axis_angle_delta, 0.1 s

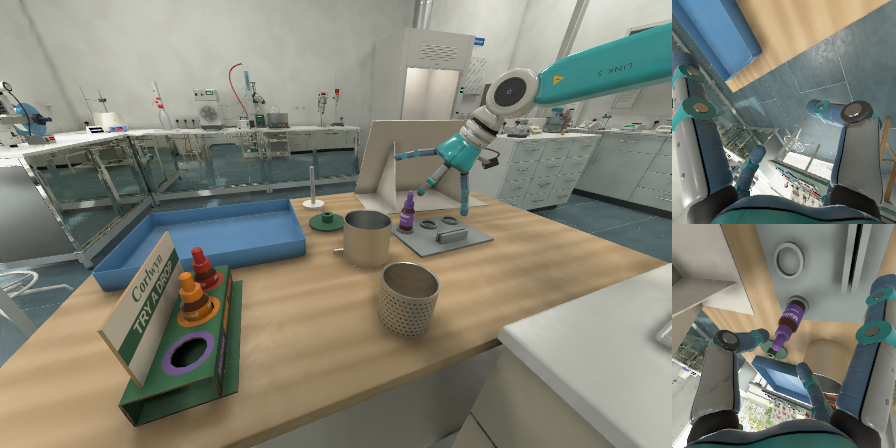R 531 -432 130, 45 27 -85, -51 86 0, 47, tips 0 -30 123, 96 0 108, 0 30 123, -96 0 108. L 438 345 195, 61 -12 -78, -78 -21 -58, 66, tips 0 40 120, 96 0 109, 0 -40 120, -95 0 110. Base. Head -24 27. Camera 159 -37 291, 81 -36 -45, -41 -91 0

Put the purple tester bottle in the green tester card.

right position: 0.9 0.5 -1.7; rotation: 0.28 0.79 0.54 0.1; gripper: 4.6; thumb: 0.0 0.0 0.1; index: 0.0 0.0 0.0; middle: 0.0 0.0 0.0; ring: 0.0 0.0 0.0
left position: 0.0 0.0 0.0; gripper: 6.6; thumb: 0.0 -0.1 0.0; index: 0.0 0.0 0.0; middle: 0.0 0.0 0.0; ring: -0.2 0.0 -0.2
base: 0.0 0.0 0.0
